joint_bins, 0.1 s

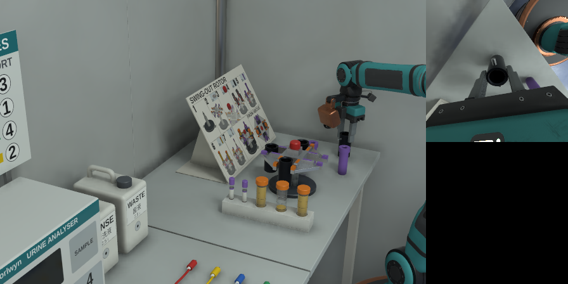R joints 33 -19 121 0 77 -98, 396 -220 920, 0 0 -100, -90 43 0, 41. Camera -252 1646 1730, 49 -77 -40, -84 -54 1

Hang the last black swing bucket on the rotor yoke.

126 127 125 128 133 126 73
